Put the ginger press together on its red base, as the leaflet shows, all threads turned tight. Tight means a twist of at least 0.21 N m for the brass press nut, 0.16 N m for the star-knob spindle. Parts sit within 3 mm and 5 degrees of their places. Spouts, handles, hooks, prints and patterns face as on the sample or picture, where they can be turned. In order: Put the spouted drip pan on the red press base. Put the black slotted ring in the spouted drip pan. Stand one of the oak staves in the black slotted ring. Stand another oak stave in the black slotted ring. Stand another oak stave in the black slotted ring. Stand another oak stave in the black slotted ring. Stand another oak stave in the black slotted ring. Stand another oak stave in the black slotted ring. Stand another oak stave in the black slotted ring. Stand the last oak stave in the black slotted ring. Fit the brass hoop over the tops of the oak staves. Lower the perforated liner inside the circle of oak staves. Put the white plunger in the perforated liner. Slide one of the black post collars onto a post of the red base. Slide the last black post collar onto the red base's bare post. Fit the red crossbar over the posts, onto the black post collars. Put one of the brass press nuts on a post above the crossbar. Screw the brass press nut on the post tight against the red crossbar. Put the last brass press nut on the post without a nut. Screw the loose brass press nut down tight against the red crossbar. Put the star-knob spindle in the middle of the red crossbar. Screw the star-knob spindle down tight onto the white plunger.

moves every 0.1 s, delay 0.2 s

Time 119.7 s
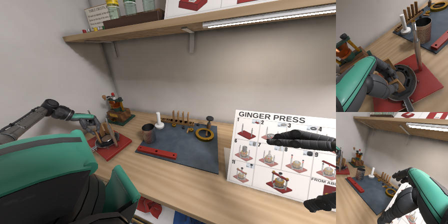C529 R559558286452577542487447584096t515488623i521606624m504606625r487607622l472604602e607552166 L391596374519597487441500420003t515464624i524445625m506446625r490457556l478458551e390550283 E546526

Lt500501500i500499500m500499500
Lt500502500i500498500m500498500
Lt500502500i500497500m500498500
Lt500505500i500495500m500493500r500501501l500501501
Lt500503500m500494500r500501502l500500503
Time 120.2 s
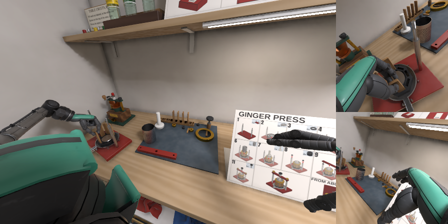C529 R559558286452577542487447584096t515488623i521606624m504606625r487607622l472604602e607552166 L391596374519597487441501420008t515466625i524443625m506444626r490457556l478458551e390551284 E546526

Lt500501500r500502506l500501504
Lr500501504l501503504
Li499499500r500502506l501502505
L500497500r500501505l500500503
L501493500t500501500i500498500m500499500l500500503
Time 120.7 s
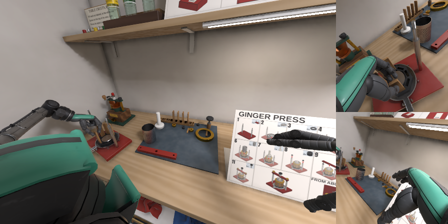C529 R559558286452577542487447584096t515488623i521606624m504606625r487607622l472604602e607552166 L391596374519597487441500420016t515469625i524438625m506438626r490459561l478460555e390551284 E546526

L503489501500498500500i500499500
L506485502499496499500r500500501
L511483505499493498500l501500501
L516482507499489498500
L521483510499485498500
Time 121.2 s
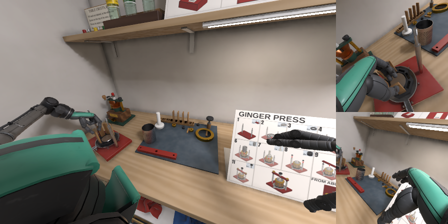C529 R559558286452577542487447584096t515488623i521606624m504606625r487607622l472604602e607552166 L393591375520597487444500417018t515470625i524437625m506437626r490460566l478461559e389549283 E546526

L525484512499483498500
L527484512499482497500
L528485512499481497500
L529486513499481497500
L530488514499481497500
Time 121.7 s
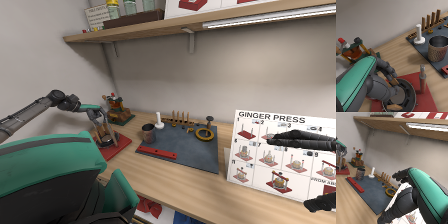C529 R559558286452577542487447584096t515488623i521606624m504606625r487607622l472604602e607552166 L406582380528596492470501405018t515470625i524437625m506437626r490460566l479461560e388544279 E546526

L533491516499481497500
L536496517500480497500
L540500518500480497500
L542504519500481497500
L544505520501481497500
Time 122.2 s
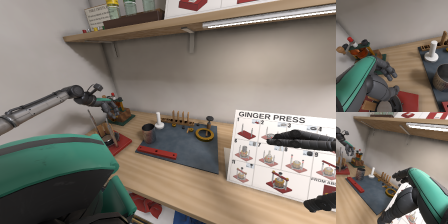C529 R559558286452577542487447584096t515488623i521606624m504606625r487607622l472604602e607552166 L424578389534594502504501400018t515470625i524437625m506437626r490460566l479461560e389536282 E546526

L544506520501480497500e510494530
L545506520501480497500e513501535
L544506520501480497500e516505538
L544507520501480497500e521508542
L544506520502480498500
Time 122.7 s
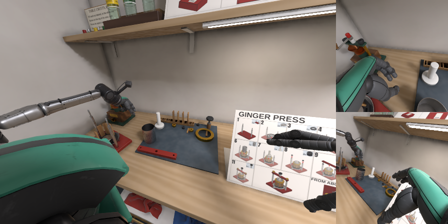C529 R559558286452577542487447584096t515488623i521606624m504606625r487607622l472604602e607552166 L447581400536592515538500407018t515470625i524437625m506437626r490460566l479461560e395533299 E546526

L544506519502481498500
L544506519502481498500
L544506520502481498500
L544507519502481498500
L544508519503481498500
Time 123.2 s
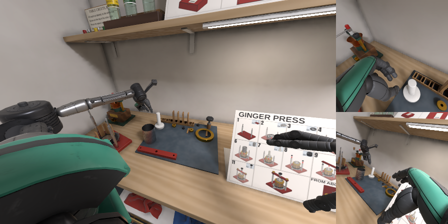C529 R559558286452577542487447584096t515488623i521606624m504606625r487607622l472604602e607553166 L470585411532590529567500426018t515470625i524437625m506437626r490460566l479461560e412539322 E546526

L544509519503481498500
L543510519503481498500
L541510518502483499500
L535510515502486499500e554506514
L528510511502489499500
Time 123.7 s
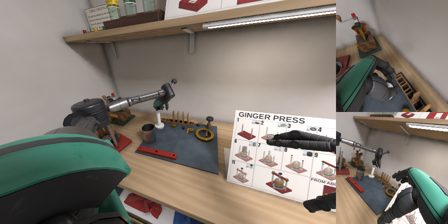C529 R559558286452577542487447584096t515488623i521606624m504606625r487607622l472604602e607553166 L493589422523588543588500453018t515470625i524437625m506437626r490460566l479461560e441547337 E546526

L517508507502493500500
L509507503501497500500
hold
L500501500
L500500500500500500500
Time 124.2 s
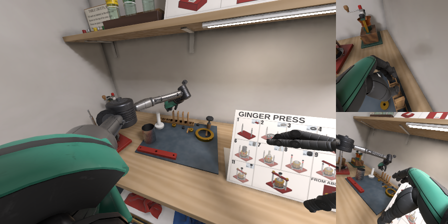C529 R559558286452577542487447584096t515488623i521606624m504606625r487607622l472604602e606552166 L503594426517586547594500466018t515470625i524437625m506437626r490460566l479461560e455548339 E546526

L500500500
hold
L499502499
L499504499
L499508500
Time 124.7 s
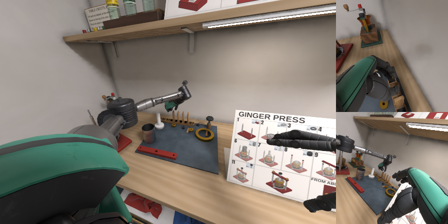C529 R559558286452577542487447584096t515488623i521606624m504606625r487607622l472604602e607552166 L503594426517586548594500466018t515470625i524437625m506437626r490460566l479461560e455548339 E546526

L500511501
L500512500
L500510500
L500508500
L500506500
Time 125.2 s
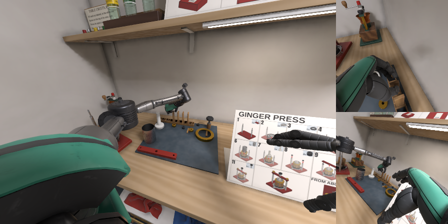C529 R559558286452577542487447584096t515488623i521606624m504606625r487607622l472604602e607552166 L503599426517586547594500466018t515470625i524437625m506437626r490460566l479461560e456550339 E546526

hold
hold
Lt500496500i500503500m500503500
Lt500494500i500505500m500506500
Lt500494500i500505500
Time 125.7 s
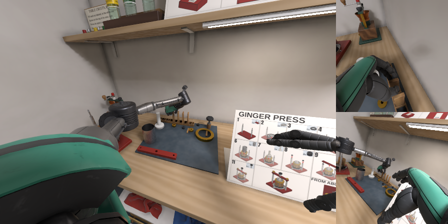C529 R559558286452577542487447584096t515488623i521606624m504606625r487607622l472604602e607552166 L503601427517586547594500466018t515470625i524437625m506437626r490460566l479461560e456551339 E546526

Lt500494500i500505500m500506500
Lt500495500i500505500m500506500
Lt500499500i500506500m500503500
Lt500495498i500502499m500502498
Lt501489496i499503498m500504497r500500498l500500498
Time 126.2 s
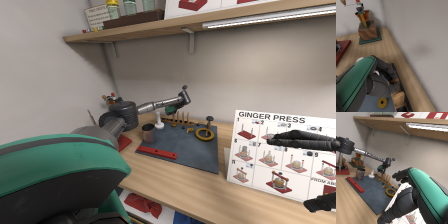C529 R559558286452577542487447584096t515488623i521606624m504606625r487607622l472604602e607553166 L503601427517586547594500466005t515464625i524443626m506444627r490460566l479461560e456551339 E546526

Lt502483493i498504497m500506496r500500497
Lt502484494i498506497m499507496l501500497
Lr500500497
L500497499i499507498m499508497r500500497l501499498
L500493499l500500498
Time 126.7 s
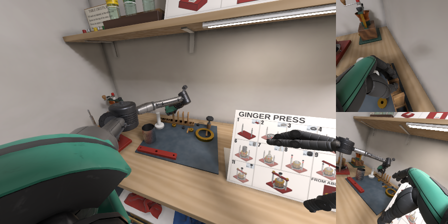C529 R559558286452577542487447584096t515488623i521606624m504606625r487607622l472604602e607552166 L503601427517586547594500466003t515462624i523443625m506444625r490460563l479461557e456551339 E546526

L500487500r500500497l500500498
L500483500
L497480497500501499500r500499497l500499498
L492478493
L484476488499501498500
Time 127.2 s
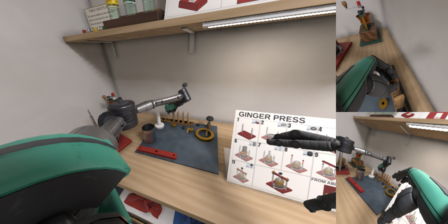C529 R559558286452577542487447584096t515488623i521606624m504606625r487607622l472604602e607552166 L503595426517586547594500466003t515462624i524444626m506444626r490460559l479460554e454549339 E546526

L477477482498502497500t501486495r500499498l500499498
L469478475497503496500
L464479471496504496500
L459481471496504496500r499499499
L456484473496504496500
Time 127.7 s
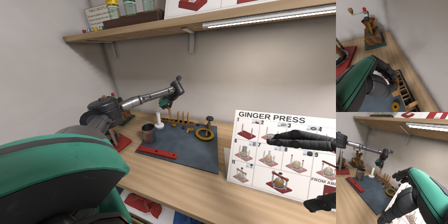C529 R559558286452577542487447584096t515488623i521606624m504606625r487607622l472604602e607553166 L492584417523587544593495462003t515462624i524444626m506444626r490458557l478459551e433544335 E546526

L453487477496504495500
L451490480495505495500
L449494483495505495500
L447497485496504496500e462491461
L447501484496504496500e467495460
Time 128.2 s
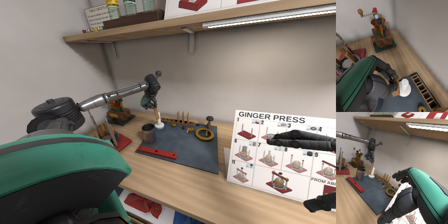C529 R559558286452577542487447584096t515488623i521606624m504606625r487607622l472604602e607553166 L468576404533587536588484456003t515462624i524444626m506444626r490458556l478459551e408537318 E546526

L448504483496504496500
L448506482496504496500
L449507481496504496500
L449508481496504497500
L449510482496503497500e487501465
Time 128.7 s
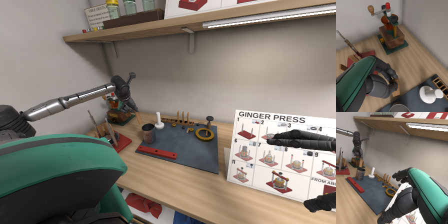C529 R559558286452577542487447584096t515488623i521606624m504606625r487607622l472604602e607552166 L441578395542587527584475451003t515462624i524444626m506444626r490458556l478459551e393534296 E546526

L449511483496503497500e489504466
L450512483496503497500e492504471
L452513484497503497500e494505474
L457514486497503498500
L466514489497502499500
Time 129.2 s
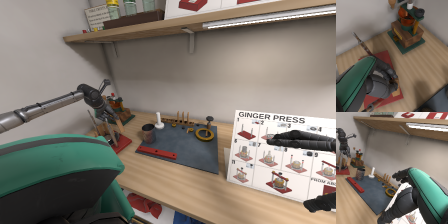C529 R559558286452577542487447584096t515488623i521606624m504606625r487607622l472604602e607553166 L415584385548586518579466448003t515462624i524444626m506444626r490458556l478459551e388536279 E546526

L476513492498501499500
L487510496
L494507498
L498503500
hold
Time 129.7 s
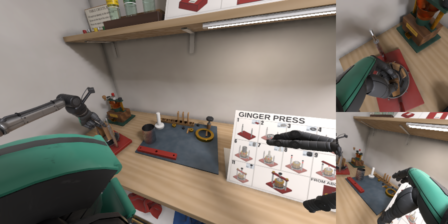C529 R559558286452577542487447584096t515488623i521606624m504606625r487607622l472604602e607553166 L401591381551585514577463447003t515462624i524444626m506444626r490458556l478459551e387537275 E546526

hold
L501501501502501504500
L501503501504501506500
L501504501503500504500
L500504501t501487496i498508497m500508496r500499500
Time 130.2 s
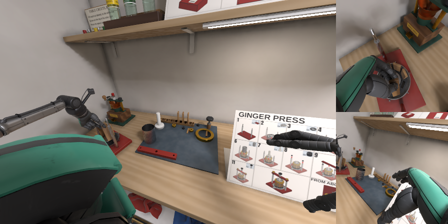C529 R559558286452577542487447584096t515488623i521606624m504606625r487607622l472604602e607553166 L401592381548586516577467446003t515462624i524444626m506444626r490458556l478459551e387536274 E546526

L500503502
L499502503
L499501504
L500500503501500501500
L502499498505499505500
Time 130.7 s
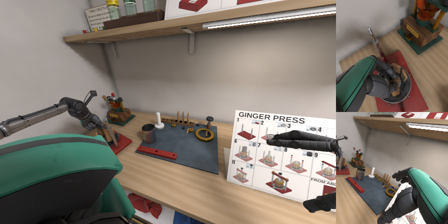C529 R559558286452577542487447584096t515488623i521606624m504606625r487607622l472604602e607553166 L400593382546587517578469446003t515462624i523444625m507444625r490457556l478459551e387537275 E546526

L505498492509498509500
L508498488512498511500
L510499487513499512500e499502477
L510500487513499511500
L509501489512500510500
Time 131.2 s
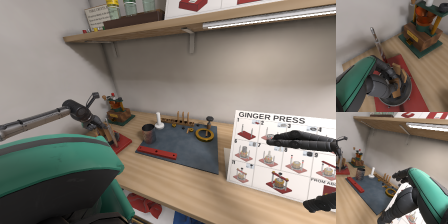C529 R559558286452577542487447584096t515488623i521606624m504606625r487607622l472604602e607553166 L403593380534589530582487444003t515462624i523444625m507444625r490457556l478459551e387535267 E546526

L506502492509500508500
L504502495505500505500
L502502497502500502500
L500501499
hold
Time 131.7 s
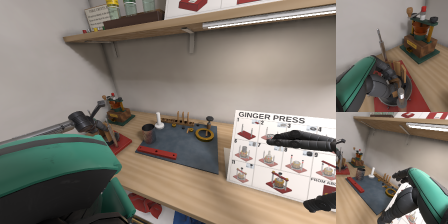C529 R559558286452577542487447584096t515488623i521606624m504606625r487607622l472604602e607553166 L406593376522587545582508444003t515462624i523444625m507444625r490457556l478459551e387538261 E546526

hold
L501501500
L502502500501499501500
L502504499501499502500
L501506499501499502500
L501505500
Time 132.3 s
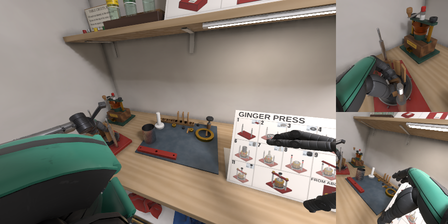C529 R559558286452577542487447584096t515488623i521606624m504606625r487607622l472604602e607553166 L407594375521586545583509444003t515462624i523444625m507444625r490457556l478459551e387539261 E546526

L500504500t501489497i499505498m499505497
Lt500496499i500502499m500502499
Lt500501500i500499500m500499500
Lt500502500i500499500m500499500
Lt500502500i500498500m500498500
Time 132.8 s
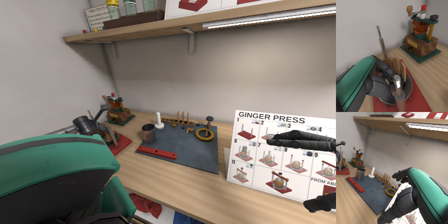C529 R559558286452577542487447584096t515488623i521606624m504606625r487607622l472604602e607553166 L407596375520586546583510445005t515463625i523443625m506444625r490457556l478459551e387540262 E546526

L500500500t500502500i500498500m500498500
Lt500504500i500495500m500495500r500501501l500501501
Li500497500r500502504l500501504
Lr500501503l500501503
Lr500501507l501501506
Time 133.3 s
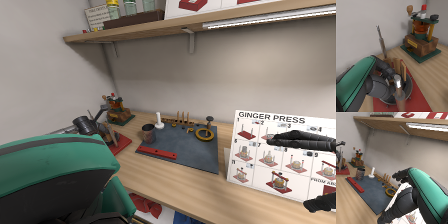C529 R559558286452577542487447584096t515488623i521606624m504606625r487607622l472604602e607553166 L407597375520586546583510445013t515467625i523439625m506440626r490458557l478459552e387540262 E546526

Lr500501505l501501504
L500497500r500501505l501501504
L500493500t500501500i500499500m500499500r500500502
L500486500r500500502
L500479500499499500500l500500501
